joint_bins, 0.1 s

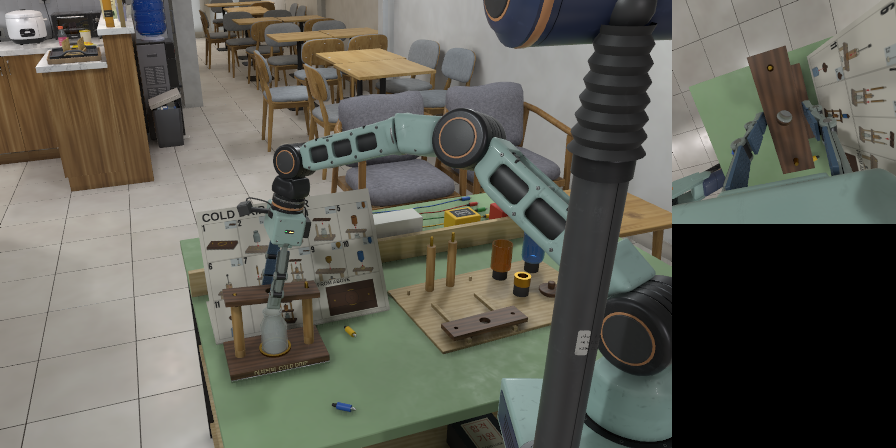R joints -40 55 24 59 -9 62 -52, 403 571 169, -9 23 -97, 94 33 -1, 65. Torso joints 331. Base. Camera -659 359 805, 91 6 -41, 6 -100 -2

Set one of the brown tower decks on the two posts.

128 126 128 127 128 131 128 120 128 128 128 128
